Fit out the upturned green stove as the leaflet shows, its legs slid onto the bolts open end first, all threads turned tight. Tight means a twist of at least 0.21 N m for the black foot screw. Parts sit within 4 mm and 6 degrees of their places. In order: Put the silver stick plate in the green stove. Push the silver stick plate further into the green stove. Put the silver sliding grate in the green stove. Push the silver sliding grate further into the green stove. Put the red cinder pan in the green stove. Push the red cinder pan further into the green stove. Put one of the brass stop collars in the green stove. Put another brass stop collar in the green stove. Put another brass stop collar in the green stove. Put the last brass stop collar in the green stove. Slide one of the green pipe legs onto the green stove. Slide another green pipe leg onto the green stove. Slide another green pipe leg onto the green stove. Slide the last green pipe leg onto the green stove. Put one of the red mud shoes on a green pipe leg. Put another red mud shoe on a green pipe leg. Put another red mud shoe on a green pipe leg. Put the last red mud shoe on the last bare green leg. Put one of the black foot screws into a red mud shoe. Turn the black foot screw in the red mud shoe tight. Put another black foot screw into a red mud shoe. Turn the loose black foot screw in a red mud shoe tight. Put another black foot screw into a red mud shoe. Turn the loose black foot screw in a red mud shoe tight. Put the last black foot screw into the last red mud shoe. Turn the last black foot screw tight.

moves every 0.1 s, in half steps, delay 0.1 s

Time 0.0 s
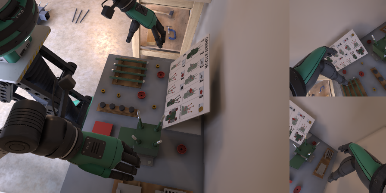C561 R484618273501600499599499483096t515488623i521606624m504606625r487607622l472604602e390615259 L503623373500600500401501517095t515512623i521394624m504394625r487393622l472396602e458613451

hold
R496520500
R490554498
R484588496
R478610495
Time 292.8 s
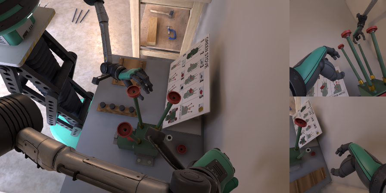C561 R537618265500600500586500552054t515512624i524581625m507581625r491540566l479539560e441582279 L504656339564530429463593505053t515488624i524419625m506419625r490460566l479461560e450619443

R500500500
hold
hold
hold
hold
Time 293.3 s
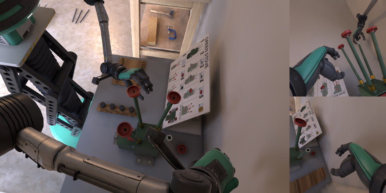C561 R537618265500600500586500552054t515512624i524581625m507581625r491540566l479539560e441582280 L504656339564530429463593505053t515488624i524419625m506419625r490460566l479461560e450619443

R500504500
R500508500e500510502 Le502506506
R500510502e502518504
R500516502e502522502 Le504514512
R500516500e500522500 L502496500e506514514
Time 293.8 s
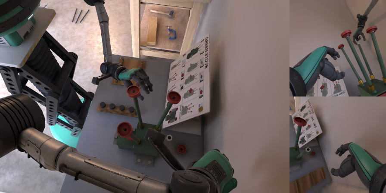C561 R537621265500600500586500552054t515512624i524581625m507581625r491540566l479539560e441585280 L504656339564530429463593506053t515488624i524419625m506419625r490460566l479461560e451621445

R500520500e500526500 Le506516514
R500524500e502530500 L500496500e506520516
R500528500e502534500 Le507522518
R500532500e502538500 Le507526518
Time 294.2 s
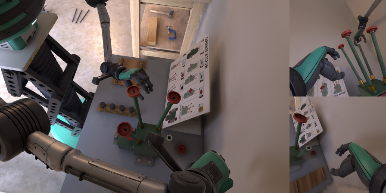C561 R537626265500600500586500552054t515512624i524581625m507581625r491540566l479539560e441591280 L504656339564530430463593506053t515488624i524419625m506419625r490460566l479461560e452625448

R500534500e502542500 Le509528518
R500536500e500544498 Le509530518
R500538500e500546498 Le509532518
R500540500e500548498 L502496500e509532518
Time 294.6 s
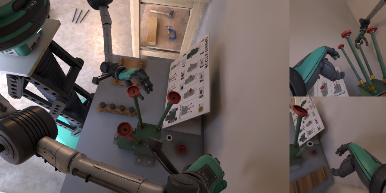C561 R537635265500600500586500552054t515512624i524581625m507581625r491540566l479539560e441601280 L504656339564530430462592506053t515488624i524419625m506419625r490460566l479461560e454632452

R500542500e500550498 Le508534516
R500544500e500550498 Le508534516
R500544500e500550498 Le510534514
R500544500e500552496 Le510534514
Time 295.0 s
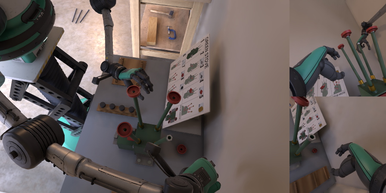C561 R537644265500600500586500552054t515512624i524581625m507581625r491540566l479539560e442612279 L504656339564530430462592506053t515488624i524419625m506419625r490460566l479461560e456639455

R500544500e500554496 Le510536514
R500544500e500554496 Le510538512
R500542500e502554496 Le510538510
R498542500e500554496 Le510538510
